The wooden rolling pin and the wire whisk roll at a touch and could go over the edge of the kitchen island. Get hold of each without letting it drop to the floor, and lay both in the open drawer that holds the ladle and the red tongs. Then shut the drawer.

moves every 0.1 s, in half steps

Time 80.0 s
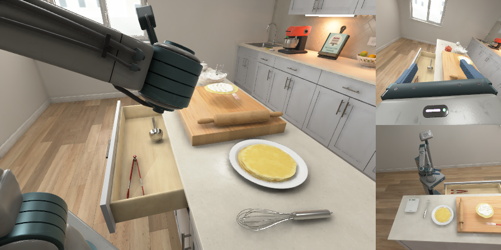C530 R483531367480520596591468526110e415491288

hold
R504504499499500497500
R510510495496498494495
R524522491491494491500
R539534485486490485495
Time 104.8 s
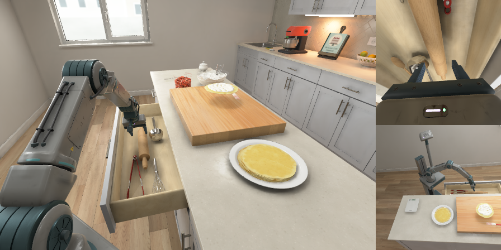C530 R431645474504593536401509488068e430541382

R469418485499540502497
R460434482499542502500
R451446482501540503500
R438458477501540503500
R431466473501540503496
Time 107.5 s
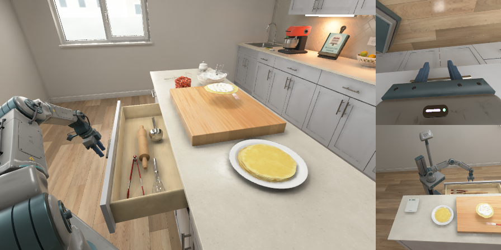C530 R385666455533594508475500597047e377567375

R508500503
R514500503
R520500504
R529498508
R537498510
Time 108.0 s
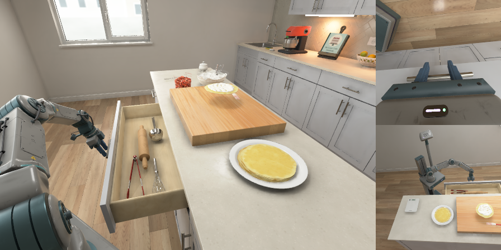C530 R390666457533594508475500597047e379566376

R545498511501500498500
R551500513
R566500518
R576500519501502498500
R580500520
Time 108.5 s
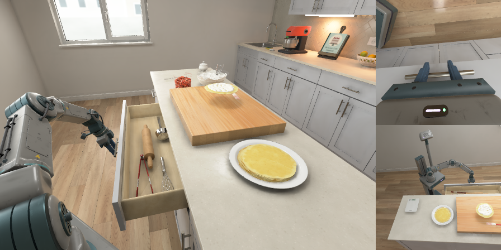C530 R403666460534594509475500597046e384565379

R578498520501502496500
R574498518
R572498518
R570498517
R570498517
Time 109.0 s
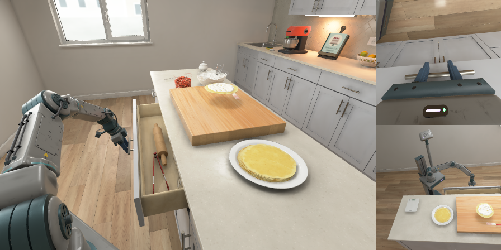C530 R419666464535593509475500597047e393566383

R570498517501502496500
R570498517
R572498518
R572498518
R574498518501502496500
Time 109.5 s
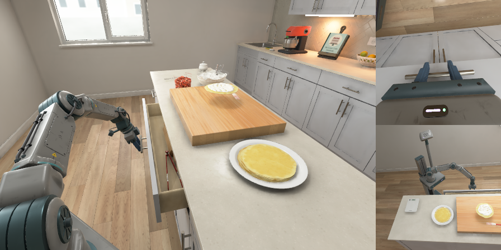C530 R435666468536593509475500597046e401567387

R572498518
R572498518
R572498518
R572498518501500496500
R568498516
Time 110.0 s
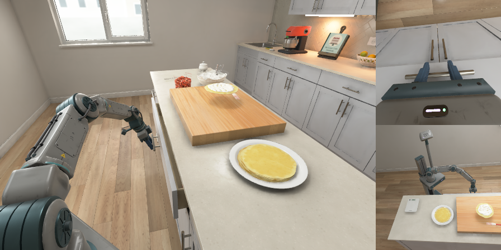C530 R451666472538592509475501597046e411570390

R560498516
R552498513
R545498511503502499500
R537498508
R532498506
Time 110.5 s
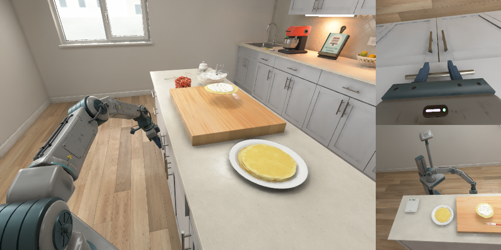C530 R461666474538592510475500597047e419573392

R527498507
R521498505
R518498504
hold
hold
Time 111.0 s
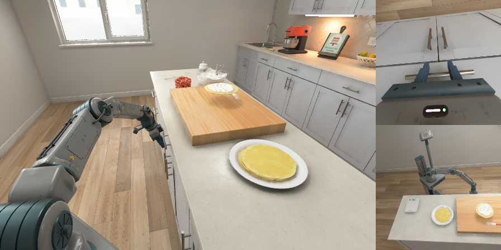C530 R464666475539592510475500597047e422575392

hold
hold
hold
hold
hold
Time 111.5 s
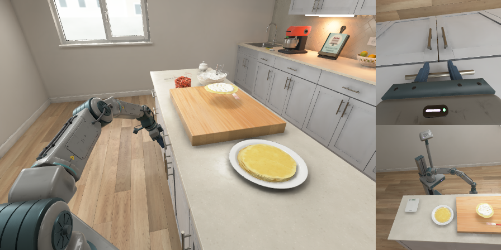C530 R464666475539592510475500597047e422575392

hold
hold
hold
hold
hold
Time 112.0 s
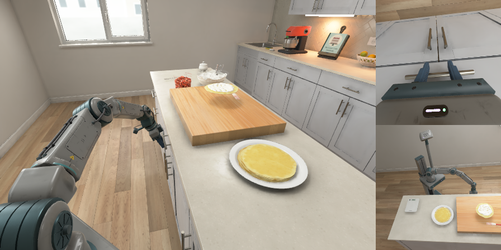C530 R464666475539592510475500597047e422575392

hold
hold
hold
R494496498
R481492494
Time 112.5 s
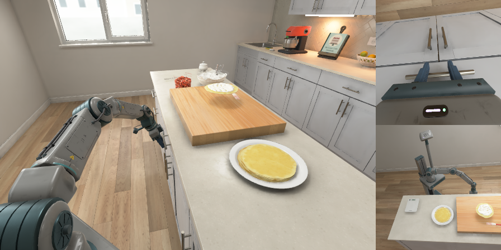C530 R464665475539592510476500597047e421575392

R457484490
R436476483500500500517
R422458480
R418442479500500500528
R428438482
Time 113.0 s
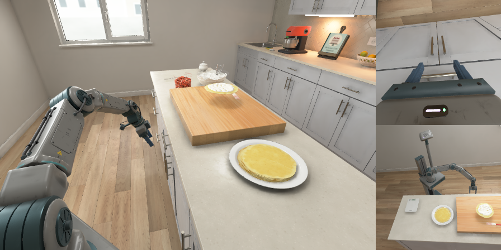C530 R447656471539592510475499597076e410564389

R442444485498500499504
R463458490e468476483
R477472492e477486488
R489488496e489494494
R496496499500500500500
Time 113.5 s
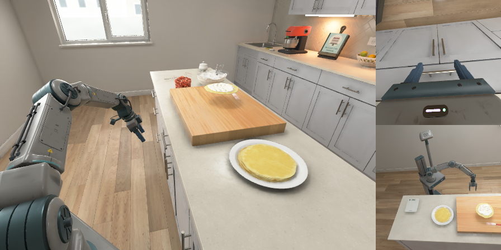C530 R439648469539592510475500597080e402557385

hold
hold
hold
hold
hold
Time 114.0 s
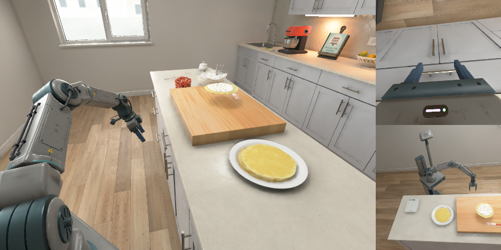C530 R439648469539592510475500597080e402557385

hold
hold
hold
hold
hold
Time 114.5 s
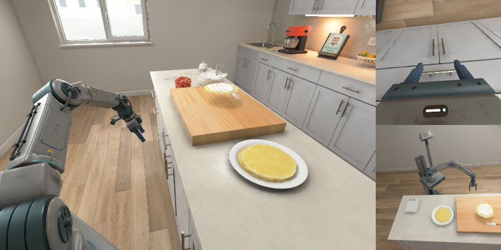C530 R439648469539592510475500597080e402557385

done
